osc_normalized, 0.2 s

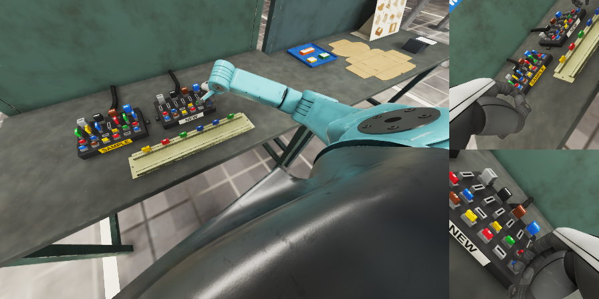R 565 -315 81, 4 -12 -99, 99 -15 6, 18, tips 15 31 124, 25 64 125, 6 63 125. L 365 302 238, 0 0 -100, -91 42 0, 0, tips 33 -78 95, 29 -110 121, 6 -40 64. Base. Camera 111 -43 527, 43 -33 -84, -61 -80 0

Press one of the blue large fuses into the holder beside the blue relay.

[-0.233, 0.061, -0.061, -0.057, 0.034, -0.009, 0.63, 0.000, 0.000, 0.000, 0.000, 0.000, 0.000, 0.006, 0.002, 0.007, 0.000, 0.000, 0.000, 0.000, 0.000, 0.000, 1.00, 0.000, 0.000, 0.000, 0.000, 0.000, 0.000, 0.000, 0.000, 0.000, 0.000, 0.000, 0.000]
